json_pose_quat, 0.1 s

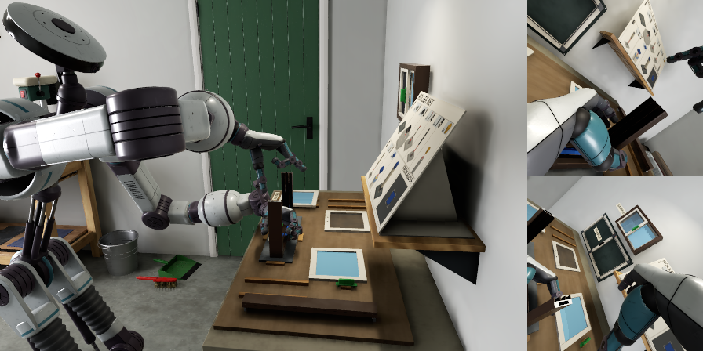R 662 114 315, 45 -17 -88, 74 62 26, 85, tips 21 -14 152, 22 129 153, 8 54 93. L 627 193 104, -10 -98 -15, -100 10 -1, 59, tips 21 -18 153, 30 -97 155, 6 -98 155. Base. Camera 805 -997 653, -17 94 -28, 99 17 -4
{"right": {"position": [0.662, 0.114, 0.315], "rotation": [0.247, 0.434, 0.866, 0.028], "gripper": 0.085, "thumb": [0.021, -0.014, 0.152], "index": [0.022, 0.129, 0.153], "middle": [0.008, 0.054, 0.093]}, "left": {"position": [0.627, 0.193, 0.104], "rotation": [0.480, 0.508, -0.564, 0.439], "gripper": 0.059, "thumb": [0.021, -0.018, 0.153], "index": [0.030, -0.097, 0.155], "middle": [0.006, -0.098, 0.155]}, "base": [0.000, 0.000, 0.000]}

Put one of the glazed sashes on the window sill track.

{"right": {"gripper": 0.080, "thumb": [0.021, -0.011, 0.153], "index": [0.021, 0.119, 0.155]}, "left": {"position": [0.628, 0.202, 0.105], "gripper": 0.055, "thumb": [0.021, -0.022, 0.153], "index": [0.029, -0.094, 0.155], "middle": [0.006, -0.095, 0.155]}}
